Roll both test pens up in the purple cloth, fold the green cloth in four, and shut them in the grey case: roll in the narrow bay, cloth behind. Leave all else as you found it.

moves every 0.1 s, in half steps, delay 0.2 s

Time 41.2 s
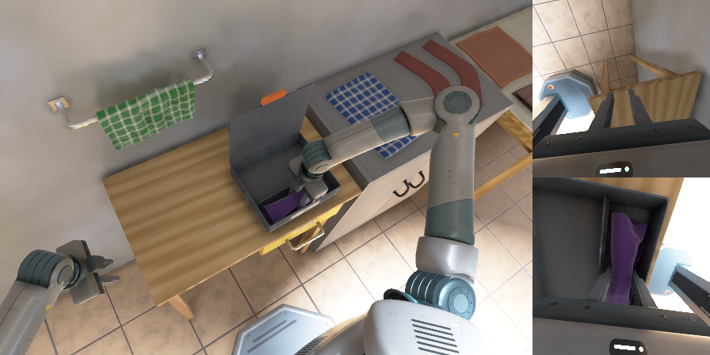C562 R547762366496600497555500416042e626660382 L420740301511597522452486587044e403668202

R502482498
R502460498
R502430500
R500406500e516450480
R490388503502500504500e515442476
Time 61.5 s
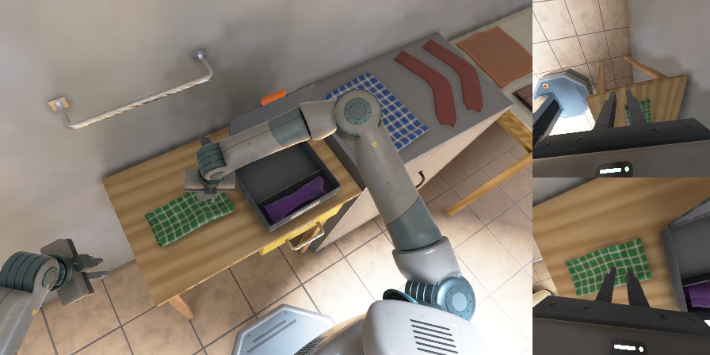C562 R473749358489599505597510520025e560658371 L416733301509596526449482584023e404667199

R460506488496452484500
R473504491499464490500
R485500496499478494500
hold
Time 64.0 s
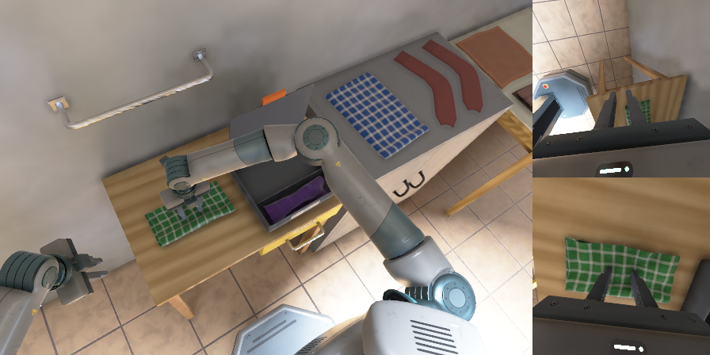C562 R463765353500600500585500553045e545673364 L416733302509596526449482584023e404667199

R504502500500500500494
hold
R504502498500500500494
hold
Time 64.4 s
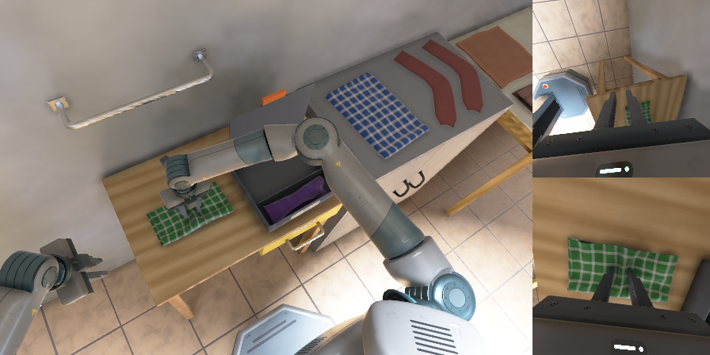C562 R463765353500600500585500553033e545673364 L416733302509596526449482584023e404667199

R504502500500500500494
hold
R504502500500500500494
hold
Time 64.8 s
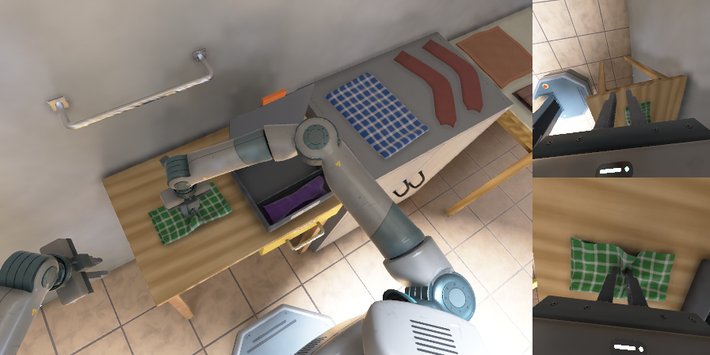C562 R463765353500600500585500553022e545673365 L416733302509596526449482584023e404667199

R504502500500500500494
hold
R504502500500498500497
hold
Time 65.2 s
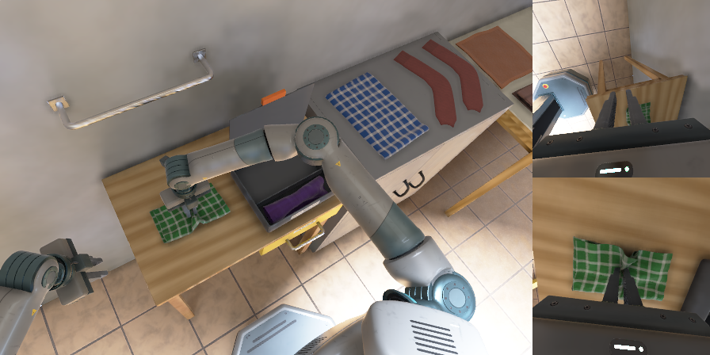C562 R463765353500600500585500553010e545673365 L416733302509596526449482584023e404667199

R504502500500500500497
hold
hold
hold
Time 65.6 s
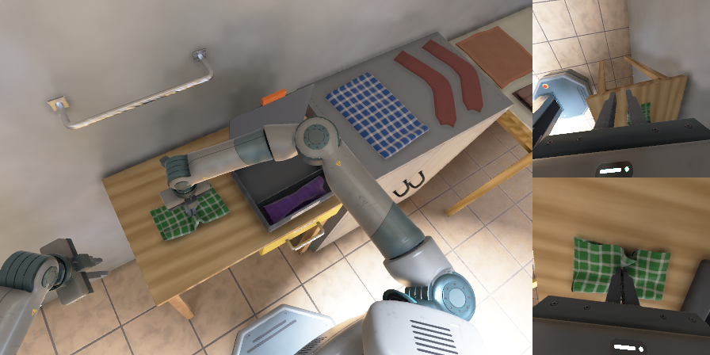C562 R463765353499600500585500553004e545673365 L416733302509596526449482584023e404667199

R504494498
R504476498500500500504
R502460500
R502446500
R504452498 L504496498
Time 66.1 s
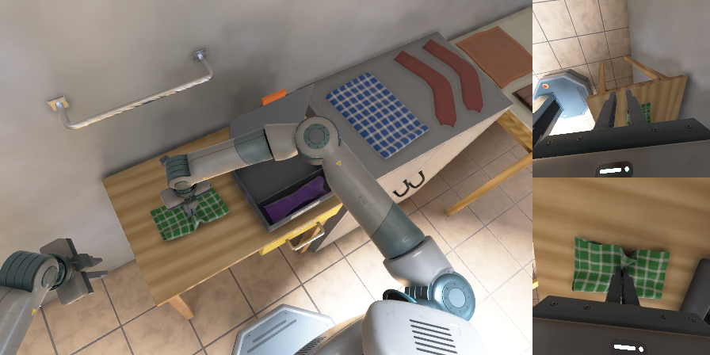C562 R463762353500600500585500553004e545671365 L416733302509596526449483584023e404667199

hold
R504486500
hold
hold
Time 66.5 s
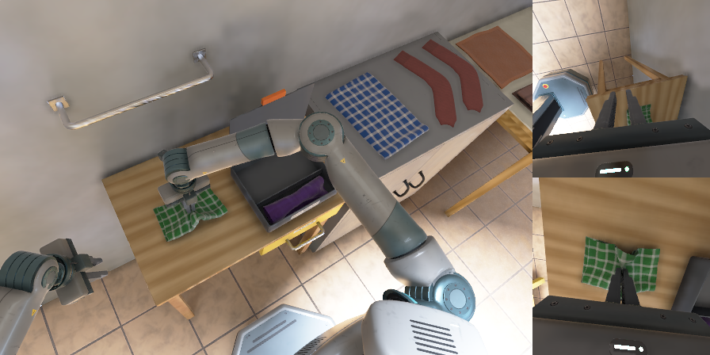C562 R463756353500600500585500553004e546668364 L416733302509596526449482584023e404667199

hold
R502476498
R504450498500498500500
R504418500
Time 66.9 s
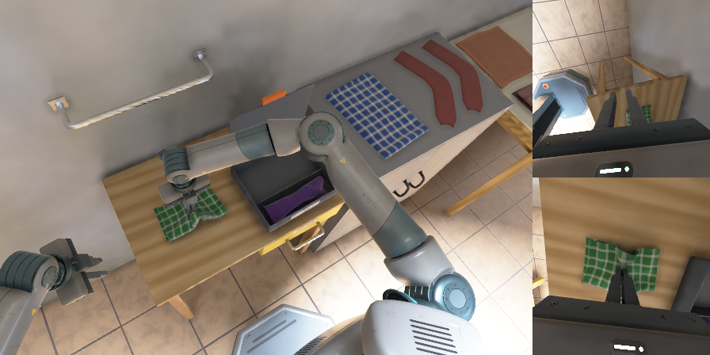C562 R463756353500600500585500553004e546668364 L416733302509596526449482584023e404667199

R512398503e511446493
R534394514e535440504
R563402525500498500500e561440519
R593426540e587452536
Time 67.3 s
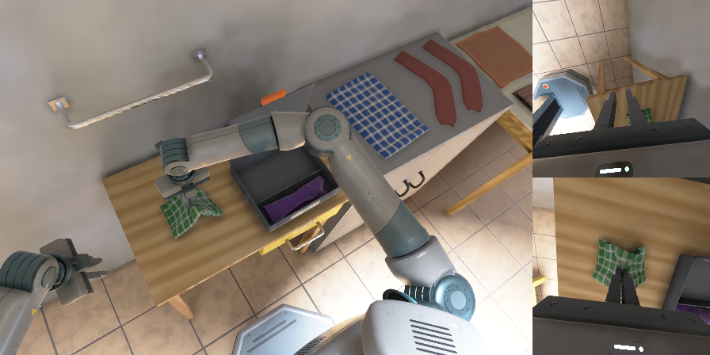C562 R465741354500600500585500553004e549659364 L416733302509596526449482584023e404667199

R614448549498498500500e606464546
R623468556496498500500
R623480558494498503500
R618490559493498507500
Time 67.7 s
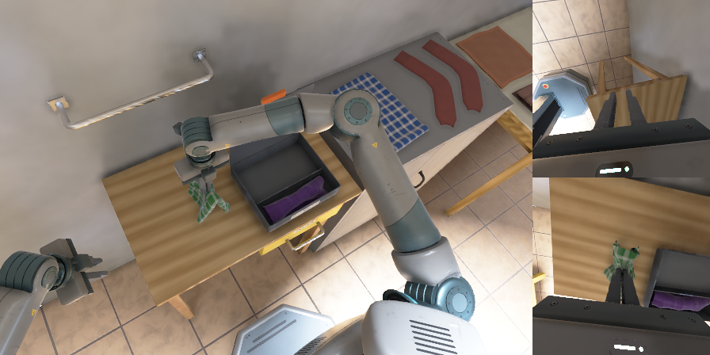C562 R481731362499600500584501554004e566651371 L416733302509596526449482584023e404667199

R610498560493500511500
R603506559491500513500e632524541
R597514557490500515500e629532535
R591522556488500518500e624542530
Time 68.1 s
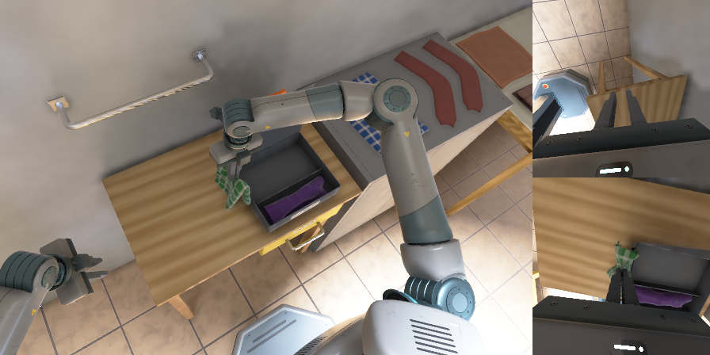C562 R499731372493600496583508555004e588653379 L416733302509596526449482584023e404667199

R585532553488500518500e620550524
R578538549488500518500
R574544546488500518500
R569550542488500518500
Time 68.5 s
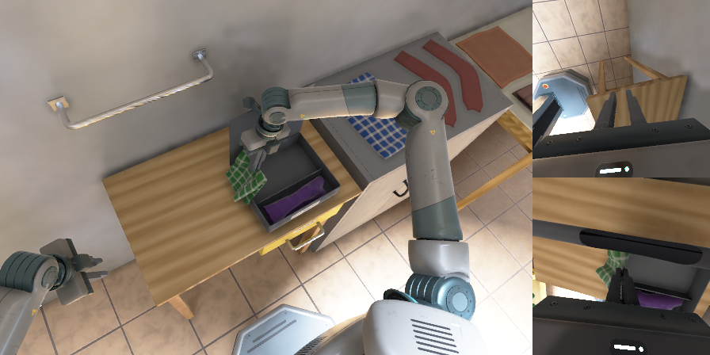C562 R513735381483598489582520554004e609660384 L416733302509596526449482584023e404667199

R567554541488500518500
R565556539490500517500
R563558537490500517500
R558556536490500515500e570554494
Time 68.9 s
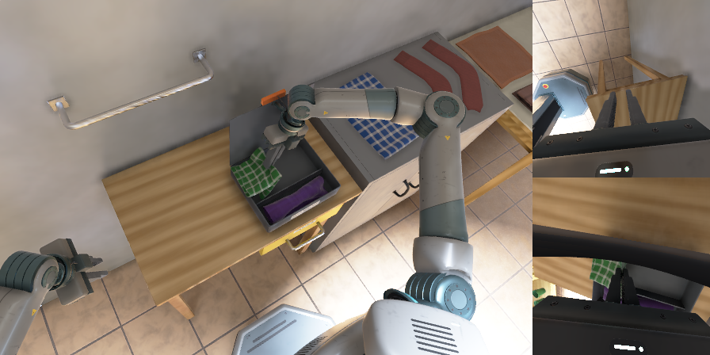C562 R524744388474595482579532552004e625671385 L416733302509596526449482584023e404667199

R558554536492500515500e565548490
R556550534491500513500
R556548534493502513500
R554540534493502511500
